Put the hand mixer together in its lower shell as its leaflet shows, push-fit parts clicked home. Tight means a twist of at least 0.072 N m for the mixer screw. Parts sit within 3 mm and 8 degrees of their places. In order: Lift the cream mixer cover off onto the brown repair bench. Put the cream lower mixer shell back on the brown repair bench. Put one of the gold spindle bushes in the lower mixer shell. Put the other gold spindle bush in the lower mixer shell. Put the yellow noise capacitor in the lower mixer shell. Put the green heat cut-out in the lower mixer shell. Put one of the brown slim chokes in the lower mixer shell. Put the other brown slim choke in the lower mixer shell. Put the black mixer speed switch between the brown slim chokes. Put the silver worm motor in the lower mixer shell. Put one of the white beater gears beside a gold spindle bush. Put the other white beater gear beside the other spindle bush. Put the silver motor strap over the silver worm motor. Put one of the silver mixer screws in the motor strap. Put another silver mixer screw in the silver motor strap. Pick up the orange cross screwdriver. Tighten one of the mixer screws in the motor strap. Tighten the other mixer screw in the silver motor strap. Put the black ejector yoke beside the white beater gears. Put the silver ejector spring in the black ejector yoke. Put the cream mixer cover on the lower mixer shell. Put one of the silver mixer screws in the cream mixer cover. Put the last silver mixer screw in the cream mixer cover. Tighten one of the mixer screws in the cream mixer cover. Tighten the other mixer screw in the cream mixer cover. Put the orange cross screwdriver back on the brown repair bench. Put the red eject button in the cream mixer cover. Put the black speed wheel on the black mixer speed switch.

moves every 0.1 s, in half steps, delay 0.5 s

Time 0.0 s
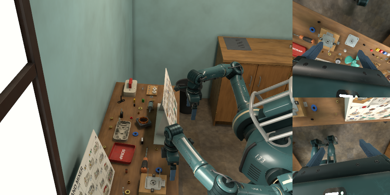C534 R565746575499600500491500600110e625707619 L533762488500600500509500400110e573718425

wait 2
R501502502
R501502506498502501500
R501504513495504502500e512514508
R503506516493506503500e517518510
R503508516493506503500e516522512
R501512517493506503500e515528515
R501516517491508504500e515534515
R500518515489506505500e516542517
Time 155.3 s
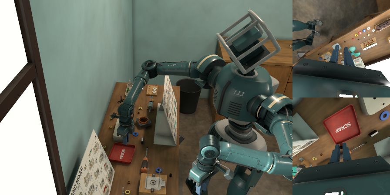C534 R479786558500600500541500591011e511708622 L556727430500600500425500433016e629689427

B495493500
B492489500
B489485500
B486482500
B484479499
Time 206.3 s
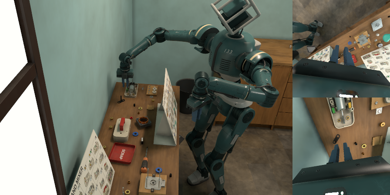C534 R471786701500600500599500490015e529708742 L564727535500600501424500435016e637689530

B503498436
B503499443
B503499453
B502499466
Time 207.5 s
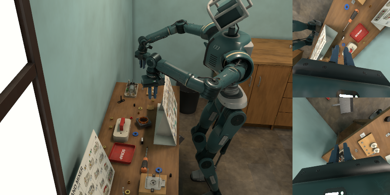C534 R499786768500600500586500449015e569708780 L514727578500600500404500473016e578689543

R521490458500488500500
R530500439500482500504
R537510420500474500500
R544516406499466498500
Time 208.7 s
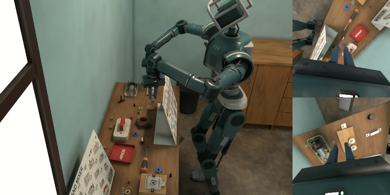C534 R513789736499600501599501486022e569709780 L514727578500600500404500473016e578689543

R500514500
R502506499
hold
R500500500
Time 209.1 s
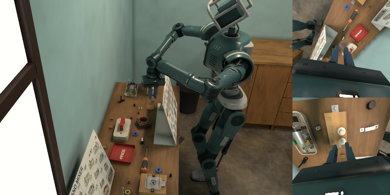C534 R521797721500600500600500507025e564714775 L514727578500600500404500473016e578689543

hold
hold
hold
hold
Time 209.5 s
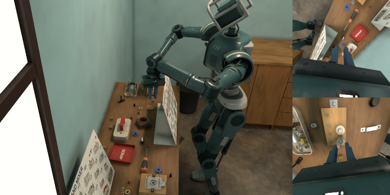C534 R522801720500600500600500510025e563715773 L514727578500600500404500473016e578689543

hold
R498510501
R497520503
R497524503
R499522503
R501518502
R500514500
R500510500
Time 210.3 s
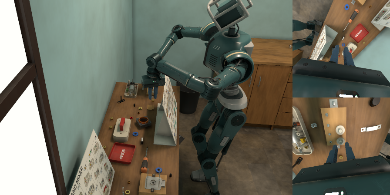C534 R521802720500600500600500510025e563716773 L514727578500600500404500473016e578689543

R500508500499500498475
hold
hold
hold
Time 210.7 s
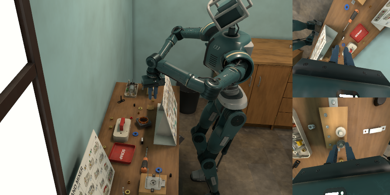C534 R521807720500600500600500510025e563718772 L514727578500600500404500473016e578689543

hold
hold
hold
hold
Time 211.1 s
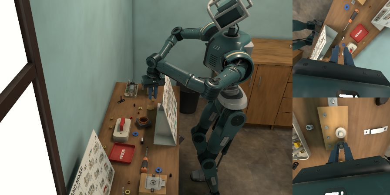C534 R521808720501600500600499510013e563719771 L514727578500600500404500473016e578689543

R500486500
R498472501
R493456499500504500500
R481446497500512500500
R452446495500522500500
R422454493501532502500
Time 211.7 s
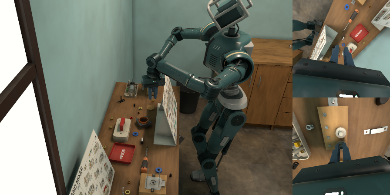C534 R521808720501600500600499510010e563719771 L514727578500600500404500473016e578689543

R404464490501540502500
R399472490501542502500
R400478491503538501500
R406486491501532502500
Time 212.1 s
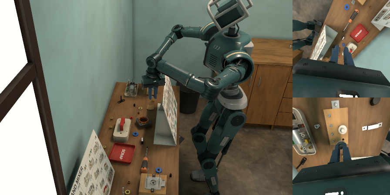C534 R518798720500600500600500503010e563715773 L514727578500600500404500473016e578689543

R427502493501524502500
R450516496501514502500
R475522498501506502500
R494520501
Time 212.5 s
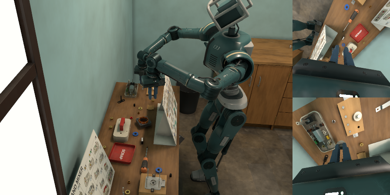C534 R497790718500600500596500474010e555714764 L514727578500600500404500473016e578689543

R501514502
R500506500
R500502500
R500502500
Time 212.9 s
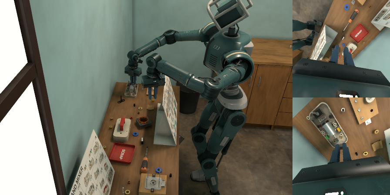C534 R483791716501600500591499459010e547716750 L514727578500600500404500473016e578689543

hold
hold
hold
hold
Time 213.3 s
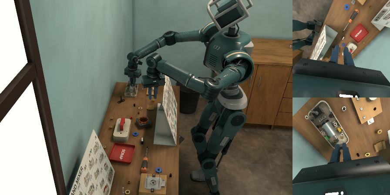C534 R483794716500600500591500459010e547717748 L514727578500600500404500473016e578689543

hold
R502514499
R502528499
R504540498
R504542498
R503532501
R502520499
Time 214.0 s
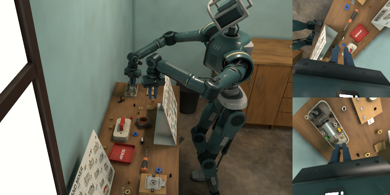C534 R483794716500600500591500459010e547717748 L514727578500600500404500473016e578689543

R502510499
R500504500
hold
R500502500
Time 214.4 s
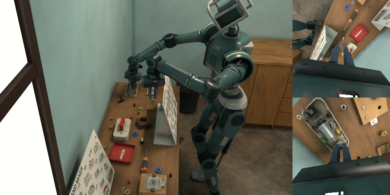C534 R483802716500600500591500459010e547721746 L514727578500600500404500473016e578689543

hold
R500500500
hold
hold
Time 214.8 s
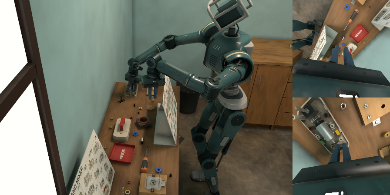C534 R483805716500600500591500459010e547723745 L514727578500600500404500473016e578689543

hold
R500502500
R499504503
R501508502
R500508500
R499508498
R500508500
R500508500
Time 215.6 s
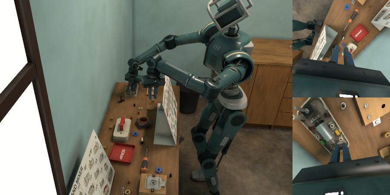C534 R483805716500600500591500458010e547723745 L514727578500600500404500473016e578689543

R500508500
R500508500
R500508500
R500506500
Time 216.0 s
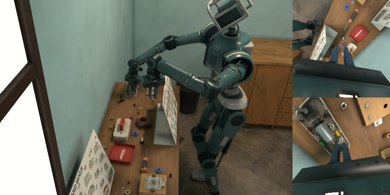C534 R483807716500600500591500459010e547724744 L514727578500600500404500473016e578689543

R500500500
hold
hold
hold
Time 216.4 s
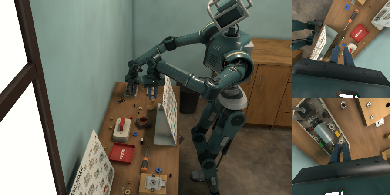C534 R483809716500600500591500458010e547725743 L514727578500600500404500473016e578689543

hold
hold
R500500500500500500510
R500500500500500500506
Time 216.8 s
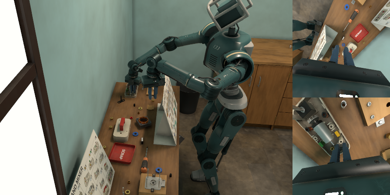C534 R483809716500600500591500459010e547725743 L514728578500600500404500473016e578689543

hold
hold
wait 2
R500496500
R500484500
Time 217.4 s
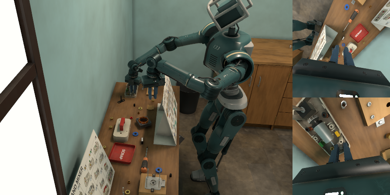C534 R483809716500600500591500458016e547725743 L514727578500600500404500473016e578689543

R503470501500498500500
R507454501500492500500
R515450504502482499500
R533466512504462498500
R549486518503442497503
R550496519503434497500
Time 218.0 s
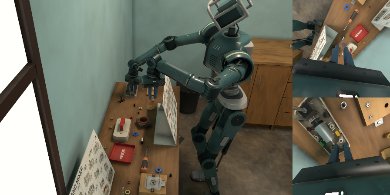C534 R483807716500600500591500459016e547724744 L514727578500600500404500473016e578689543

R545498517504432498500
R541498515504432498500
R541500515504432498505
R540500515504432500500
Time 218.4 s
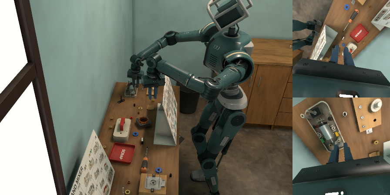C534 R489798718500600502598501480016e549719752 L514728578500600501404500473016e578689543

R539500514503432501500
R538502512503432501500
R538502512503432501500
R539502514503430501500
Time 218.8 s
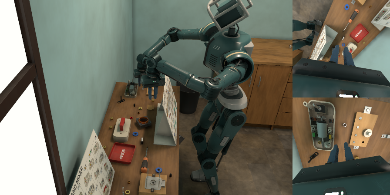C534 R499797722498600505595500532024e554716762 L514727578500600501404500473016e578689543

R540504515502432504500
R543506514502434504500
R542508512501438502500
R537512510499450503500
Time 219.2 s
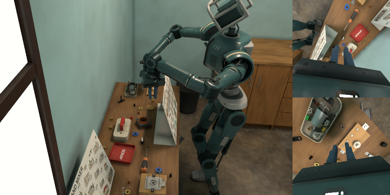C534 R507797725493600506565500576024e559714770 L514727578500600501404500473016e578689543

R531516510498462501500
R520514506500474500500
R510512502500484500500
R503510501500492500500
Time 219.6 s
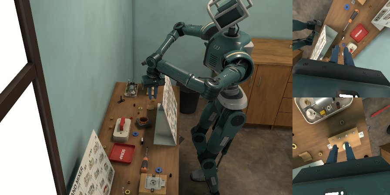C534 R516798728488599503519500598024e567712777 L514727578500600500404500473016e578689543

hold
R500502500
R500500500500500500500
hold
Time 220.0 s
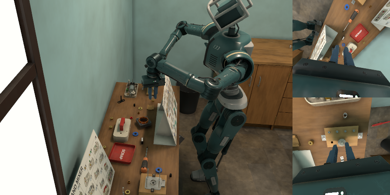C534 R522801730486599499492500600024e572711781 L514727578500600500404500473016e578689543

hold
hold
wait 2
R498512501e494498496
R498522501
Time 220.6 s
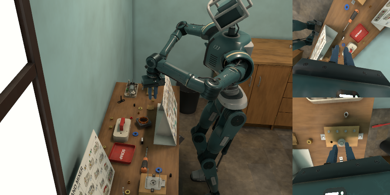C534 R522802730486599499490500600024e572712781 L514727578500600500404500473016e578689543

R497524499
R498520501
R500512500
R500506500500500500476
R500504500
hold
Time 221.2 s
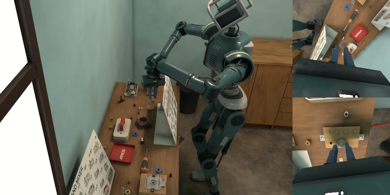C534 R522805730486599499490500600024e571712780 L514727578500600500404500473016e578688543

hold
hold
hold
R500486500
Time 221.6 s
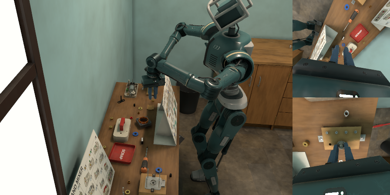C534 R522808730486599499490500600015e570713779 L514727578500600500404500473016e578688543

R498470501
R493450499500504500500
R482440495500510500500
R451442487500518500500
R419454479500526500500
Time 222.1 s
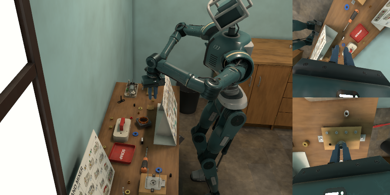C534 R522808730486599499490500600010e570713779 L514727578500600500404500473016e578688543

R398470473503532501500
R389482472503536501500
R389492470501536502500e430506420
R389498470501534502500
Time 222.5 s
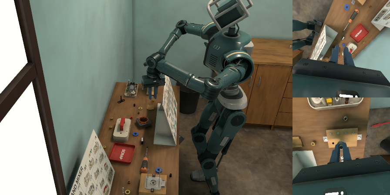C534 R519796729486599499496500600011e571710781 L514727578500600500404500473016e578688543

R392506473502530504500
R404516476502524504500
R441536485501514502500
R478552494
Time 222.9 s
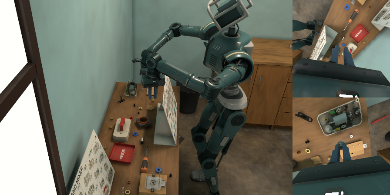C534 R496790723487599503521500598010e559710770 L514727578500600500404500473016e578688543

R496546502
R499528503
R500514500
R500508500
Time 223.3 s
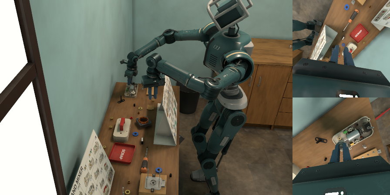C534 R475793717488599506541500591010e546714748 L514727578500600500404500473016e578689543

R501504502
hold
hold
hold
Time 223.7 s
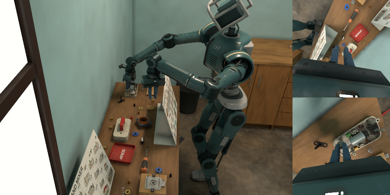C534 R473801717488599506542500591010e544719741 L514727578500600500404500473016e578689543

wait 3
R500502500
R501506497
R500508496
R499508498
R500508500
R500508500
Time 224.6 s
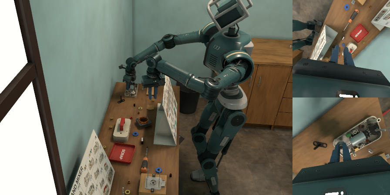C534 R473802717488599506541500591010e545720741 L514727578500600500404500473016e578689543

R500506500
R500508500
R500508500
R500508500
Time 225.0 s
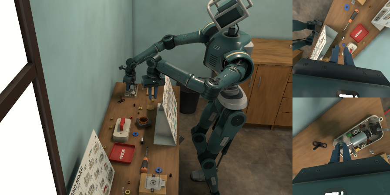C534 R473803717488599506541500591010e545721740 L514727578500600500404500473016e578689543

R500508500
R500508500
R500508500
R500508500
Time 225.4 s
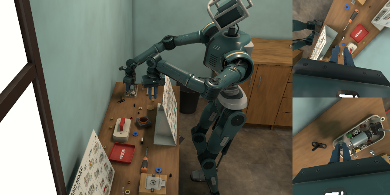C534 R473805717488599506542500591010e545722739 L514727578500600500404500473016e578689543

R500508500
R499508498
R499506498
R500500500
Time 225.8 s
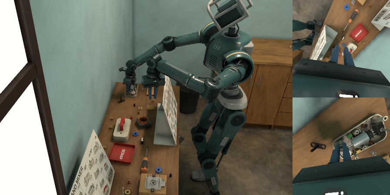C534 R474807717488599506542500591010e545723738 L514727578500600500404500473016e578689543

hold
hold
hold
hold
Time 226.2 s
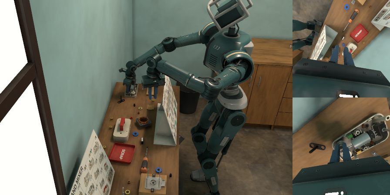C534 R473809717488599506542500591010e545724736 L514727578500600500404500473016e578689543

hold
R500500500500500500510
R500500500500500500506
hold
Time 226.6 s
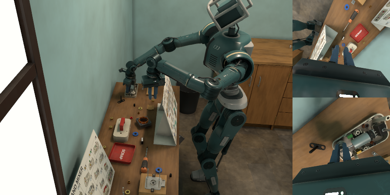C534 R473809717488599506542500591010e545723736 L514727578500600500404500473016e578689543

hold
hold
hold
hold
hold
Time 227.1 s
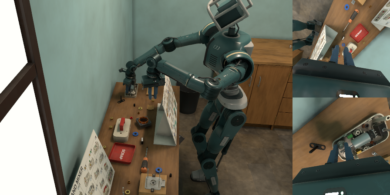C534 R473809717488599506542500591020e545724736 L514727578500600500404500473016e578689543

R500496500
R500482500
R503466501
R509452500500502500500
R528452505499510498504
R563466509499520498500
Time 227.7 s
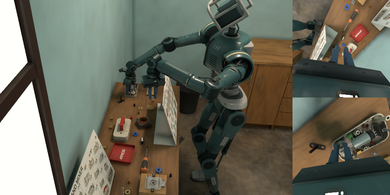C534 R474809717488599506542500591016e545724736 L514727578500600500404500473016e578689543

R595482513497528497513
R609492515496536495500
R612496516496544495516
R613500514496548495500
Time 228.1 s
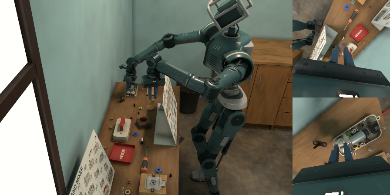C534 R475800717488599506543500590016e545719742 L514727578500600500404500473016e578689543

R613502514495550493509
R614506515493550494500
R611508514494550496500
R610512513494550496500
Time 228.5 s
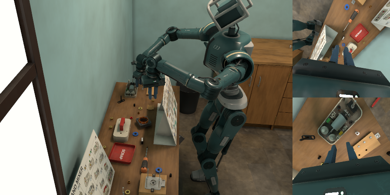C534 R496796720491599507563500578036e552714760 L514727578500600501404500473016e578689543

R609518513494546496500
R601526512495540498500
R585534510495534498500e542502525
R560544508497524497500e523506512
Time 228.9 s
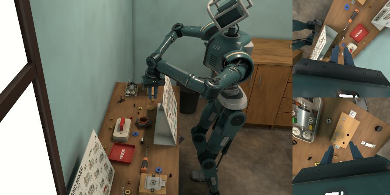C534 R521796723496600505587501549050e563713774 L514727578500600501404500473016e578689543

R535544504497516499500
R516532502
R504520500500504500500
R500510500
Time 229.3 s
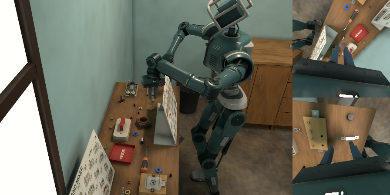C534 R543801726499600502598501518050e576713783 L514727578500600501404500473016e578689543

R502504499
R500502500
hold
hold
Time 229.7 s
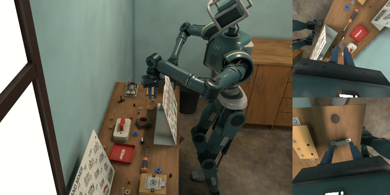C534 R550809727500600500600500507050e579715785 L514727578500600500404500473016e578689543

hold
hold
hold
hold
